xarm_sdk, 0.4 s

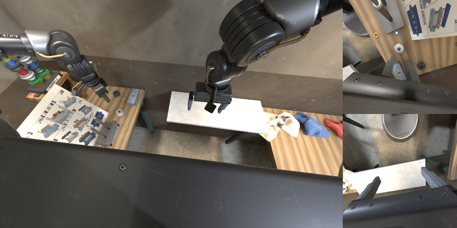R 376 -96 298, 0 0 -100, 0 100 0, 110. L 454 408 178, -1 0 -100, 60 80 -1, 30. Base. Camera 116 8 700, 48 6 -88, 12 -99 0
right.set_servo_cartesian([375.7, -95.6, 297.8, -180.0, 0.0, 180.0])
right.set_gripper_position(850)
left.set_servo_cartesian([454.2, 408.3, 178.1, -179.5, -0.4, 143.1])
left.set_gripper_position(232)
base.move(0.0, 0.0, 0.0)

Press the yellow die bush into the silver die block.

right.set_servo_cartesian([375.3, -95.8, 297.8, -180.0, 0.0, 180.0])
left.set_servo_cartesian([523.5, 404.1, 109.3, -180.1, -0.1, 118.3])
base.move(-0.1, 0.0, 0.0)
